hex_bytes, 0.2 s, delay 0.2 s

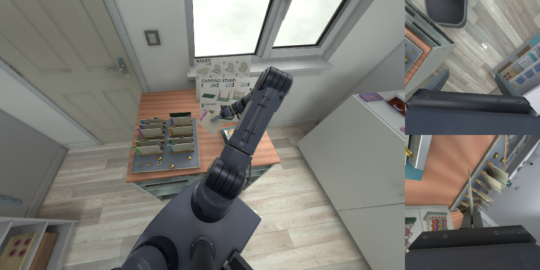R 64 637 540, -85 51 -13, -30 -67 -68, 3. L -608 454 17, 0 100 0, -69 0 -72, 110. Base. Head -46 56. Camera 755, 0 83 56, 100 0 0

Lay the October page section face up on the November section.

8F17BC6D578171696EFFF800800800800800800000800800800800800
